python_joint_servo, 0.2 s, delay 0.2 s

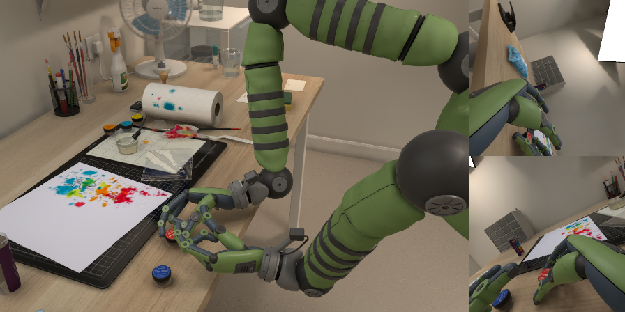R joints 44 59 4 121 -27 -79 42, 609 -401 18, 79 42 -45, 53 -83 18, 28, tips 16 9 146, 15 69 144, 6 35 80. L joints -33 98 7 79 -2 -87 78, 584 -350 93, 33 -91 26, -94 -33 5, 31, tips 17 -8 146, 15 -74 144, 7 -33 81. Torso joints 475. Camera 821 330 646, -37 -78 -50, -90 43 1
right.servo_j([0.764, 1.038, 0.066, 2.106, -0.475, -1.371, 0.728])
right.gripper.move(0.028)
right.move_thumb(0.016, 0.009, 0.146)
right.move_index(0.015, 0.069, 0.144)
right.move_middle(0.006, 0.035, 0.080)
left.servo_j([-0.567, 1.719, 0.119, 1.384, -0.041, -1.520, 1.360])
left.gripper.move(0.031)
left.move_thumb(0.017, -0.008, 0.146)
left.move_index(0.015, -0.074, 0.144)
left.move_middle(0.007, -0.033, 0.081)
torso.move(0.475)

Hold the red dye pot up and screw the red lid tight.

right.servo_j([0.764, 1.028, 0.067, 2.113, -0.473, -1.369, 0.729])
right.gripper.move(0.010)
right.move_thumb(0.015, 0.018, 0.147)
right.move_index(0.016, 0.060, 0.141)
right.move_middle(0.006, 0.034, 0.076)
left.gripper.move(0.032)
left.move_thumb(0.015, -0.007, 0.146)
left.move_middle(0.006, -0.034, 0.081)
